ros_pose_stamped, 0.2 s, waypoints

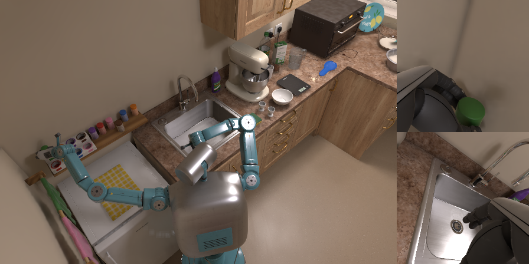R 410 3 1074, 0 0 -100, 100 0 0, 96, tips 15 -12 123, 21 106 124, 4 106 125. L 500 826 1185, 78 32 -54, 39 -92 0, 35, tips 15 -21 124, 21 -71 125, 4 -71 125. Base. Camera -638 98 2399, 65 -8 -75, -19 -98 -6
right_pose: {position: {x: 0.4097, y: 0.0027, z: 1.0735}, orientation: {x: -0.707, y: -0.707, z: 0.000, w: 0.000}}
right_gripper: {position: 0.0960}
right_thumb: {thumb_x: 0.0150, thumb_y: -0.0120, thumb_z: 0.1231}
right_index: {index_x: 0.0212, index_y: 0.1056, index_z: 0.1243}
right_middle: {middle_x: 0.0040, middle_y: 0.1063, middle_z: 0.1253}
left_pose: {position: {x: 0.5001, y: 0.8255, z: 1.1855}, orientation: {x: -0.861, y: -0.174, z: -0.469, w: 0.093}}
left_gripper: {position: 0.0352}
left_thumb: {thumb_x: 0.0153, thumb_y: -0.0209, thumb_z: 0.1242}
left_index: {index_x: 0.0207, index_y: -0.0710, index_z: 0.1250}
left_middle: {middle_x: 0.0042, middle_y: -0.0713, middle_z: 0.1252}
base: {forward: 0.0000, left: 0.0000, turn_left: 0.000}

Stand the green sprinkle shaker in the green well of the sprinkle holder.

right_pose: {position: {x: 0.4093, y: 0.0026, z: 1.0739}, orientation: {x: -0.707, y: -0.707, z: 0.000, w: 0.000}}
left_pose: {position: {x: 0.5001, y: 0.8255, z: 1.1795}, orientation: {x: -0.861, y: -0.174, z: -0.469, w: 0.092}}
left_gripper: {position: 0.0209}
left_thumb: {thumb_x: 0.0165, thumb_y: -0.0346, thumb_z: 0.1215}
left_index: {index_x: 0.0204, index_y: -0.0633, index_z: 0.1232}
left_middle: {middle_x: 0.0038, middle_y: -0.0665, middle_z: 0.1234}
base: {forward: -0.0001, left: 0.0002, turn_left: 0.000}
